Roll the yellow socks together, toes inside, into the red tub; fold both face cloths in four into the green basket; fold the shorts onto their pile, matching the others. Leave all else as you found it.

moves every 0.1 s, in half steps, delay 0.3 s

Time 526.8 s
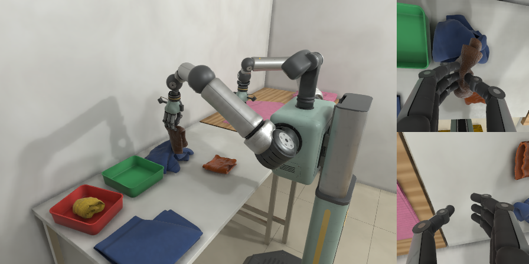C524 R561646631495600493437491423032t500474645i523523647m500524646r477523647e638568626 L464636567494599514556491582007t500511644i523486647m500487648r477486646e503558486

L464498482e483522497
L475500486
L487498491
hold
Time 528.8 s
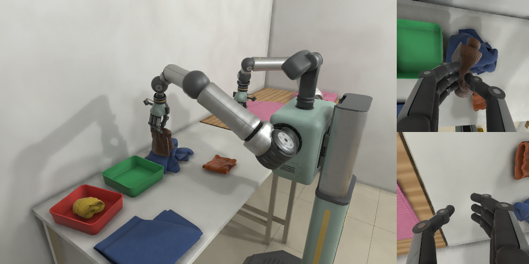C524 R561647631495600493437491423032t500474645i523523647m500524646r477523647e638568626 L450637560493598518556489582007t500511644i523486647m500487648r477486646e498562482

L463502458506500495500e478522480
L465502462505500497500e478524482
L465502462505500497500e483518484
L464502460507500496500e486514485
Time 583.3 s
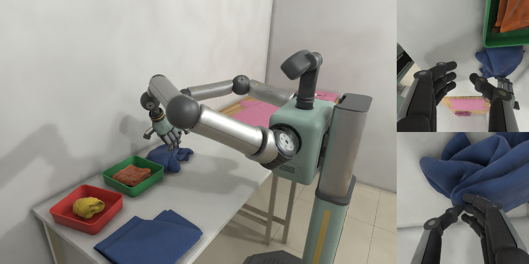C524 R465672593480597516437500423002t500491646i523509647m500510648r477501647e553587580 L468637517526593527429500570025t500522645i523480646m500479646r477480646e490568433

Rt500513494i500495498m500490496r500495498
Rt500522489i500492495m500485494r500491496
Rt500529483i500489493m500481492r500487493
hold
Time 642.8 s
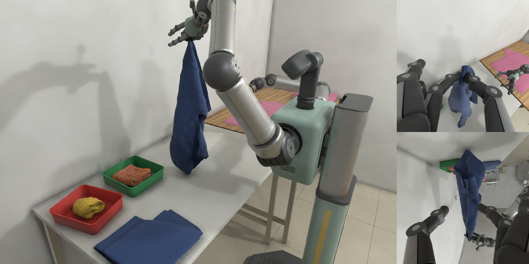C524 R548620615430526434569500427055t500463645i523602629m500535646r477603629e673606626 L489530551470550581594500534000t500510646i523422645m500492648r477415642e516540433

hold
hold
hold
hold
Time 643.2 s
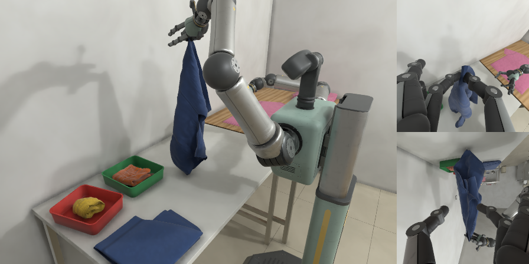C524 R548620615430526434569500427055t500463645i523602629m500535646r477603629e673606626 L489530551470550581594500534000t500510646i523422645m500492648r477415642e516540433

Lr500497498
hold
hold
hold
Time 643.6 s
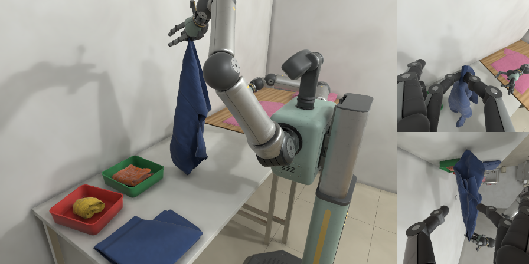C524 R548620615430526434569500427055t500463645i523602629m500535646r477603629e673606626 L489530551470550581594500534000t500510646i523422645m500492648r477415642e516540433

hold
hold
hold
hold
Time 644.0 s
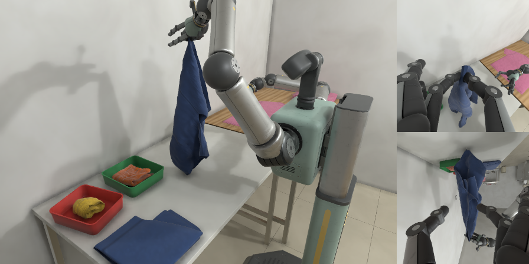C524 R548620615430526434569500427055t500463645i523602629m500535646r477603629e673606626 L489530551470550581594500534000t500510646i523422645m500492648r477415642e516540433

hold
hold
hold
hold
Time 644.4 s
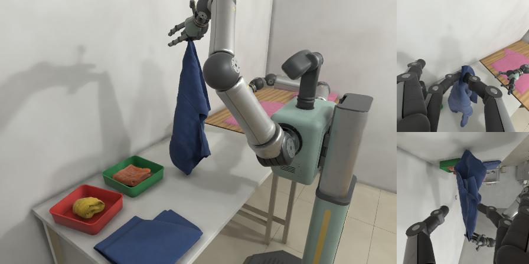C524 R548620615430526434569500427055t500463645i523602629m500535646r477603629e673606626 L489530551470550581594500534000t500510646i523422645m500492648r477415642e516540433

hold
hold
hold
hold
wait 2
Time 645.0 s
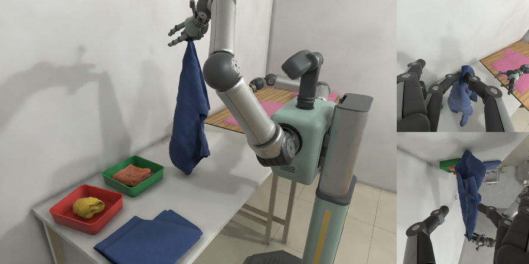C524 R548620615430526434569500427055t500463645i523602629m500535646r477603629e673606626 L489530551470550581594500534000t500510646i523422645m500492648r477414642e516540433

hold
hold
hold
hold
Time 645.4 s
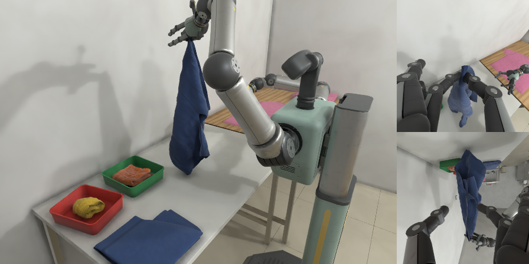C524 R548620615430526434569500427055t500463645i523602629m500535646r477603629e673606626 L489530551470550581594500534000t500510646i523422645m500492648r477414642e516540433

hold
hold
hold
hold
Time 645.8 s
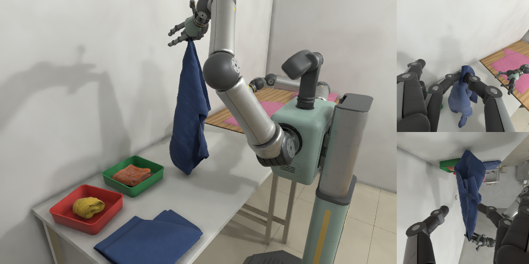C524 R548620615430526434569500427055t500463645i523602629m500535646r477603629e673606626 L489530551470550581594500534000t500510646i523422645m500492648r477414642e516540433

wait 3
R492494484
R485488470
R475484455502502499500
R468482446
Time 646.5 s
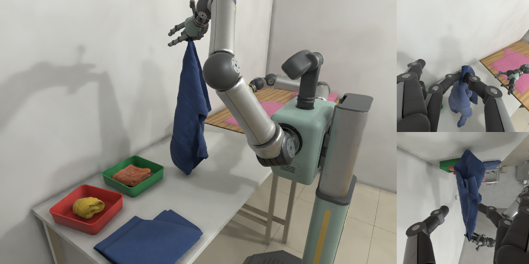C524 R548620615430526434569500427055t500463645i523602629m500535646r477603629e673606626 L489530551470550581594500534000t500510646i523422645m500492648r477414642e516540433

R464480442501502497500
R464480442501504497500
R467480443502504499500
R467478443502502499500
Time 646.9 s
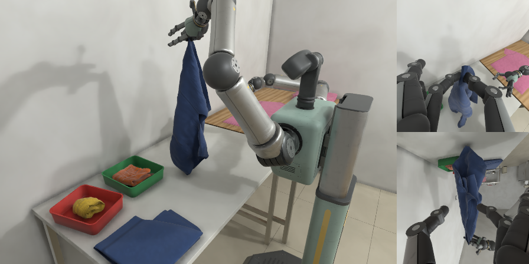C524 R541616605429527434568500427055t500463645i523602629m500535646r477603629e669603628 L489530551470550581594500534000t500510646i523422645m500492648r477414642e516540433

R467480443502502499500
R468480445502502499500
R469482448502502499500
R473484451502502499500e470470506
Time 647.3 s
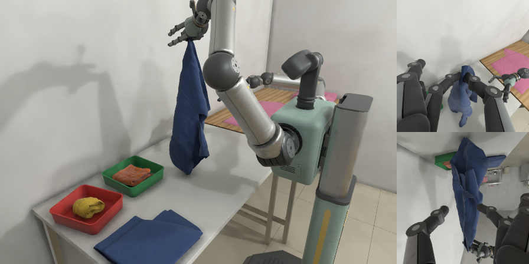C524 R534613595429529436567500425055t500463645i523602629m500535646r477603629e665599629 L489530551470550581594500534000t500510646i523422645m500492648r477414642e516540433

R479488463e475472504
R486490473
R495494485
R500496496500502500500
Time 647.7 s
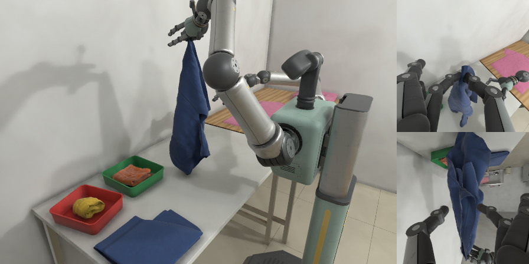C524 R527609584428531438565500424055t500463645i523602629m500535646r477603629e658593631 L489530551470550581594500534000t500510646i523422645m500492648r477414642e516540433

R502498499
hold
hold
hold
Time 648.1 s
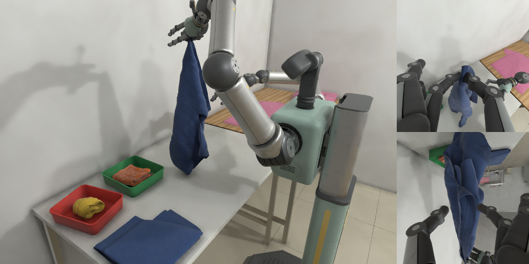C524 R525608580428531438565500424055t500463645i523602629m500535646r477603629e656591631 L489530551470550581594500534000t500510646i523422645m500492648r477414642e516540433

hold
hold
R497500495500498500500
R488502490
R482504487500496500500
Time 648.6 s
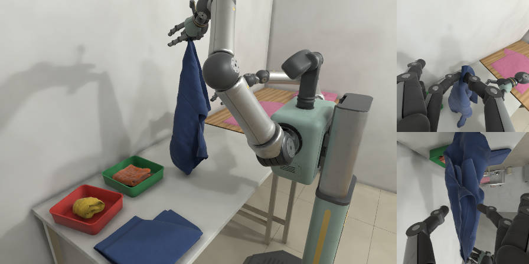C524 R525608580428531438565500424055t500463645i523602629m500535646r477603629e656591631 L489530551470550581594500534000t500510646i523422645m500492648r477414642e516540433

R478506484
R476506483501496502500
R476506483501496502500
R478508484500496500500
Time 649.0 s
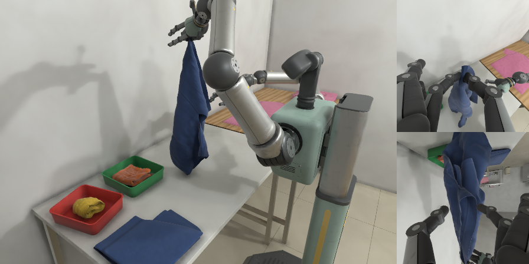C524 R522609579429531437566500425055t500463645i523602629m500535646r477603629e652589632 L489530551470550581594500534000t500510646i523422645m500492648r477414642e516540433

R478506484500496500500
R477506485500496500500
R476506483500496500500
R478506482500496500500
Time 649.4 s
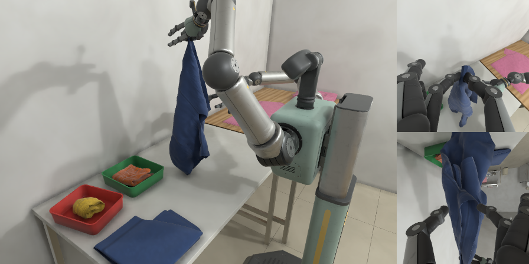C524 R516611575431531434569500427055t500463645i523602629m500535646r477603629e645587632 L489530551470550581594500534000t500510646i523422645m500492648r477414642e516540433

R479508481e468488498
R481508480501498502500
R481506480
R484506481500500500500
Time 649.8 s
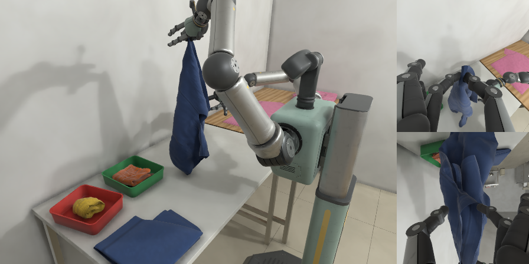C524 R510613572433531432571500430055t500463645i523602629m500535646r477603629e636585633 L489530551470550581594500534000t500510646i523422645m500492648r477414642e516540433

R486506482
R490504485
R493502490
R496500493
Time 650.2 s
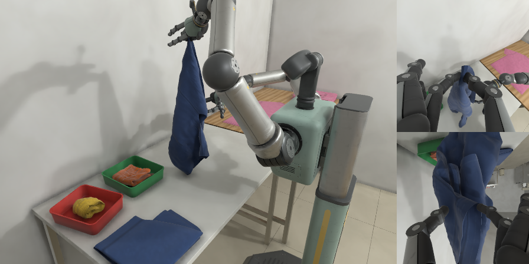C524 R507615568433531432571500430055t500463645i523602629m500535646r477603629e632584633 L489530551470550581594500534000t500510646i523422645m500492648r477414642e516540433

hold
hold
hold
hold
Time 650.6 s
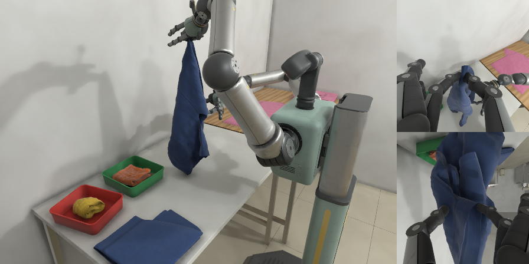C524 R505615567433531432571500430055t500463645i523602629m500535646r477603629e629584632 L489530551470550581594500534000t500510646i523422645m500492648r477414642e516540433

hold
R503500501
hold
hold
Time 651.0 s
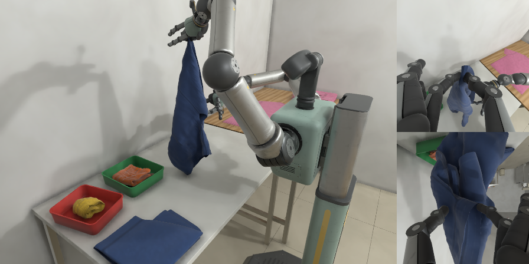C524 R505615567433531432571500430055t500463645i523602629m500535646r477603629e629584632 L489530551470550581594500534000t500510646i523422645m500492648r477414642e516540433

hold
R503498496
hold
hold
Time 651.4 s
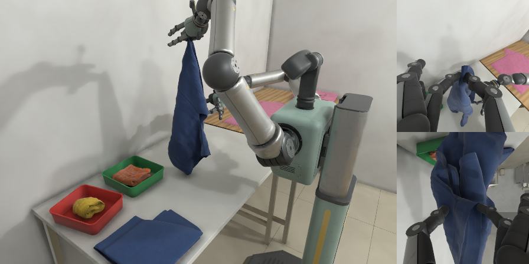C524 R505616567433531432571500430055t500463645i523602629m500535646r477603629e630584633 L489530551470550581594500534000t500510646i523422645m500492648r477414642e516540433

R502498499
hold
hold
hold
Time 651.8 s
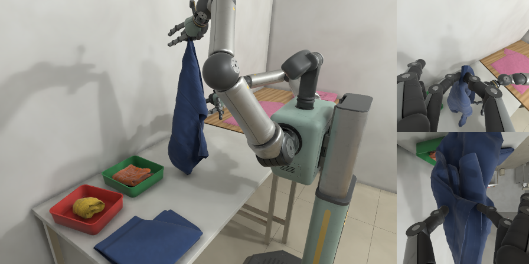C524 R505616567433531432571500430055t500463645i523602629m500535646r477603629e630584633 L489530551470550581594500534000t500510646i523422645m500492648r477414642e516540433

hold
hold
hold
hold
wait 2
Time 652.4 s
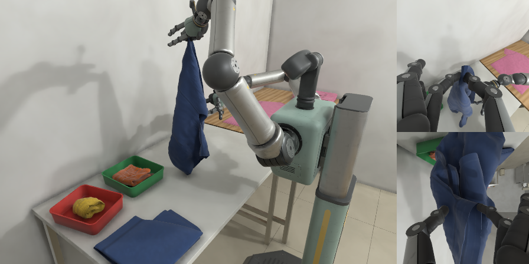C524 R505616567433531432571500430055t500463645i523602629m500535646r477603629e630584633 L489530551470550581594500534000t500510646i523422645m500492648r477414642e516540433

hold
hold
hold
hold
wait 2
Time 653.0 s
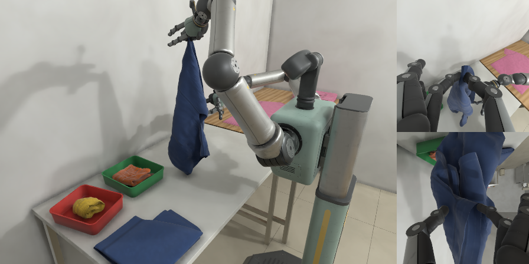C524 R505616567433531432571500430055t500463645i523602629m500535646r477603629e630584633 L489530551470550581594500534000t500510646i523422645m500492648r477414642e516540433

hold
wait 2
R499498498504490504500
R496498497507478510500
R495498498508474512500
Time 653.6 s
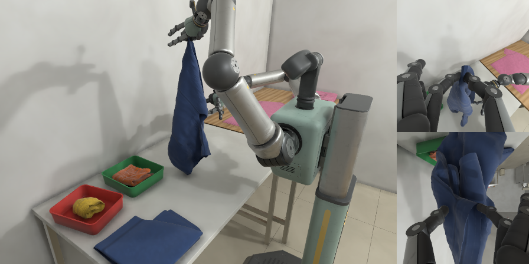C524 R505616567433531432571500430055t500463645i523602629m500535646r477603629e630584633 L489530551470550581594500534000t500510646i523422645m500492648r477414642e516540433

R495498498508474512500
R495496498508474512500
R496496496508476512500
R496496496508476512500e462492492
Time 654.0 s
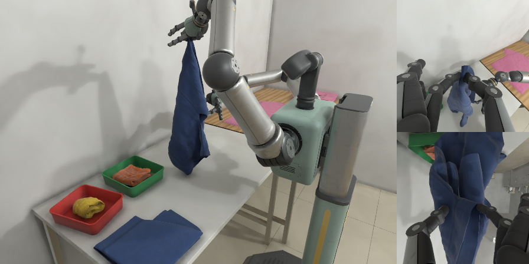C524 R504616567442530424581508442055t500463645i523602629m500535646r477603629e626584632 L489530551470550581594500534000t500510646i523422645m500492648r477414642e516540433

R496496497505478511500
R497498499504486507500
hold
hold
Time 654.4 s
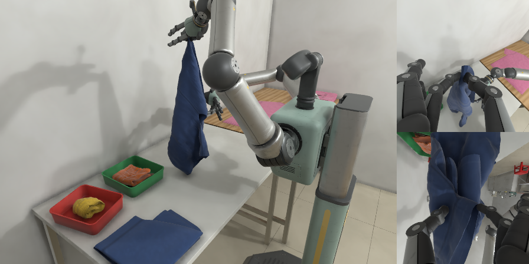C524 R503615566455530416589519459055t500463645i523602629m500535646r477603629e619583631 L489530551470550581594500534000t500510646i523422645m500492648r477414642e516540433

R504498498500500500500
hold
hold
hold
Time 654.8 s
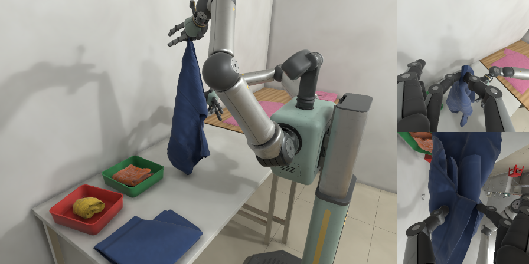C524 R503615566458530415590521463055t500463645i523602629m500535646r477603629e616583631 L489530551470550581594500534000t500510646i523422645m500492648r477414642e516540433

hold
hold
hold
hold
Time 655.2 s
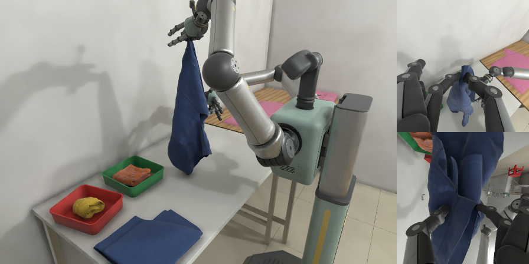C524 R503615566458530414590521463055t500463645i523602629m500535646r477603629e616583631 L489530551470550581594500534000t500510646i523422645m500492648r477414642e516540433

hold
hold
hold
hold
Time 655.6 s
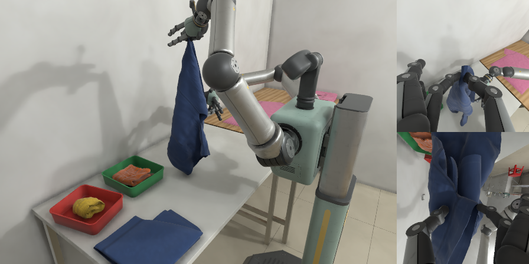C524 R503615566458530414590521463055t500463645i523602629m500535646r477603629e616583631 L489530551470550581594500534000t500510646i523422645m500492648r477414642e516540433

hold
hold
hold
hold
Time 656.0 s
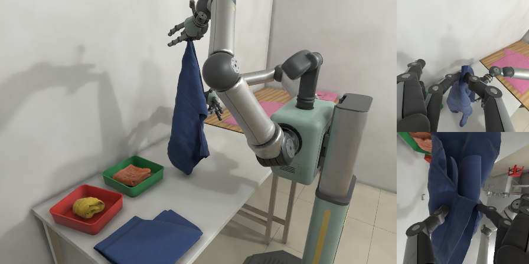C524 R503615566458530415590521463055t500463645i523602629m500535646r477603629e616583631 L489530551470550581594500534000t500510646i523422645m500492648r477414642e516540433

R501498497t500504500m500496500
Rt500505500m500495500
R501498497
Rt500505500m500495500
Rt500505500m500495500
Rt500505500m500495500
Rt500505500m500495500
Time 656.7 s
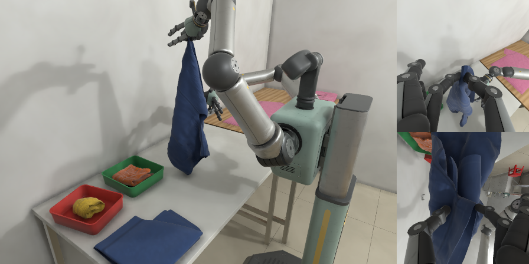C524 R503615566458530414590521463047t500467645i523602629m500531646r477603629e616583631 L489530551470550581594500534000t500510646i523422645m500492648r477414642e516540433

Rt500505500m500495500
Rt500505500m500495500
Rt500505500m500495500
Rt500505500m500495500
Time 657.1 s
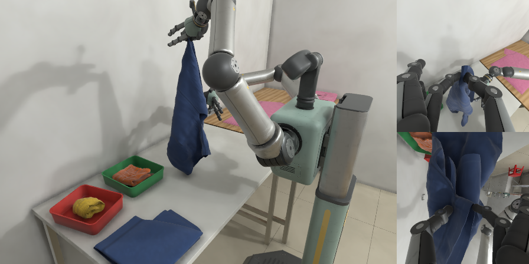C524 R503615566458530415590521463037t500472645i523602629m500526646r477603629e616583631 L489530551470550581594500534000t500510646i523422645m500492648r477414642e516540433

Rt500505500m500495500
Rt500505500m500495500
Rt500505500m500495500
Rt500505500m500495500
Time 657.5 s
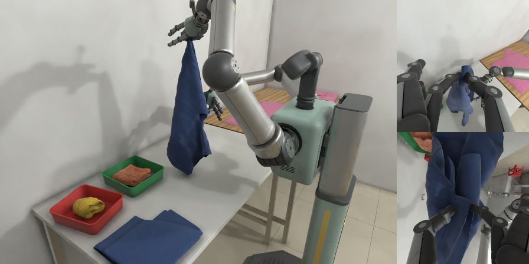C524 R503615566458530414590521463024t500478645i523602629m500520647r477603629e616583631 L489530551470550581594500534000t500510646i523422645m500492648r477414642e516540433

Rt500505500m500495500
Rt500505500m500495500
Rt500505500m500495500
Rt500505500m500495500
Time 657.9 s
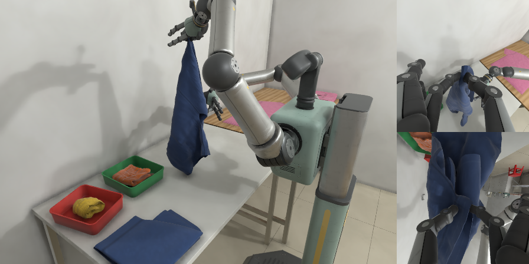C524 R503615566458530414590521463015t500482645i523602629m500515647r477603629e616583631 L489530551470550581594500534000t500510646i523422645m500492648r477414642e516540433

Rt500505500m500495500
Rt500505500m500495500
Rt500505500m500494500
Rt500505500m500494500
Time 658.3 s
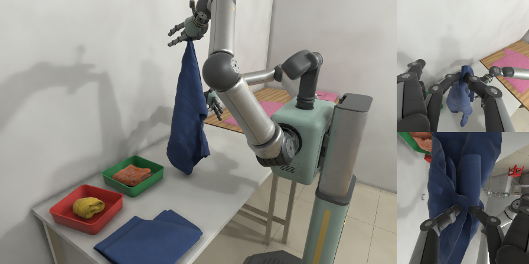C524 R503615566458530415590521463003t500488645i523602629m500509647r477603629e616583631 L489530551470550581594500534000t500510646i523422645m500492648r477414642e516540433

Rt500506499m500493499
Rt500503499m500496498
Rt500513494i500497502m500480490r500497503
Rt500522488i500494505m500468480r500494505
Rt500527484i500494505m500460472r500494505
Ri500494505r500494505
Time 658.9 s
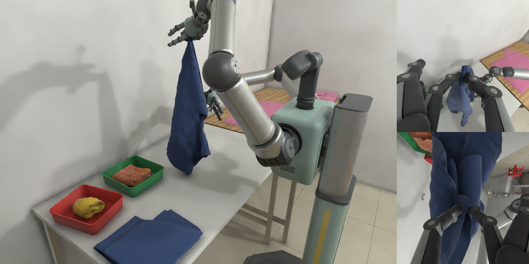C524 R503615566458530415590521463000t500490646i523602630m500507648r477603629e616583631 L489530551470550581594500534000t500510646i523422645m500492648r477414642e516540433

R503498496i500494505r500494505
R503498496i500493505r500494505
R501496497i500493504r500493505
Ri500493504
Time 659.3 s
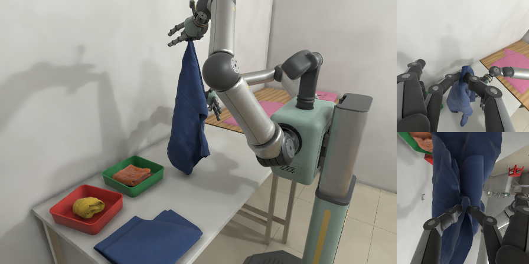C524 R503615566458530414590521463000t500491645i523595635m500507648r477597634e616583631 L489530551470550581594500534000t500510646i523422645m500492648r477414642e516540433

R501498497t500523487i500493504
Ri500493504r500498501
Ri500493504r500497502
R501498497i500494503r500497502
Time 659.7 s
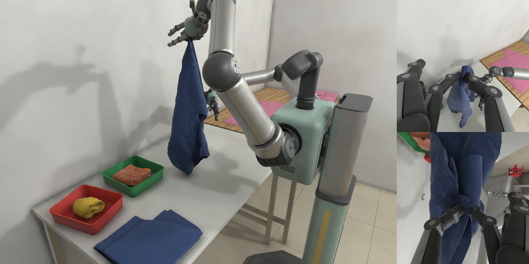C524 R503615566458530415590521463000t500494644i523586641m500507648r477589640e616583631 L489530551470550581594500534000t500510646i523422645m500492648r477414642e516540433

R502496495i500495502r500497502
Rr500499500
hold
hold
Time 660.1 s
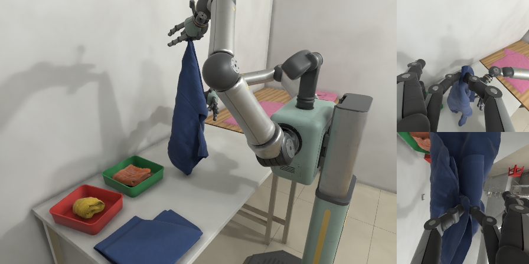C524 R502615565458530415590521463000t500494644i523579645m500507648r477586642e615583631 L489530551470550581594500534000t500510646i523422645m500492648r477414642e516540433

Rr500497501
Rr500495502
Rr500495503
Rr500495502
